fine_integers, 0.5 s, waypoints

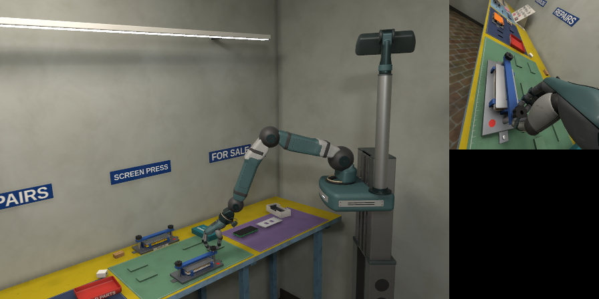R 663 51 86, 2 0 -100, 100 6 2, 23, tips 15 25 124, 21 64 125, 4 63 125. Base. Camera 466 1653 871, 7 -98 -19, -100 -7 -4
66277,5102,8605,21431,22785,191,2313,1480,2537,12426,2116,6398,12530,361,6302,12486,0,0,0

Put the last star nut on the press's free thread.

66308,5115,8348,21434,22758,183,3012,1473,2023,12452,2123,6822,12540,389,6719,12497,1,0,-4
